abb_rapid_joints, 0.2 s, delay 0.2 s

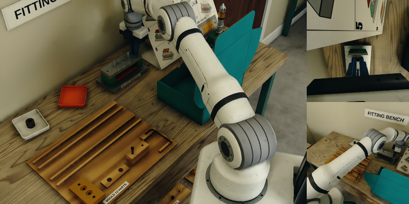R joints 52 69 47 0 64 63, 509 -586 943, 0 -1 -100, -91 42 0, 8. Torso joints 611. Base. Camera 137 646 1913, 17 -69 -70, -97 -23 0
MoveAbsJ [52.5,68.7,46.6,-0.3,64.5,62.8], vmax, fine, tool0;
g_MoveTo 8.0;
Set_torso [610.5];
Set_base [0.0,0.0,0.0];

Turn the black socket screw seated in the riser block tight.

MoveAbsJ [52.5,68.6,46.8,-0.3,64.4,67.0], vmax, fine, tool0;
g_MoveTo 0.0;
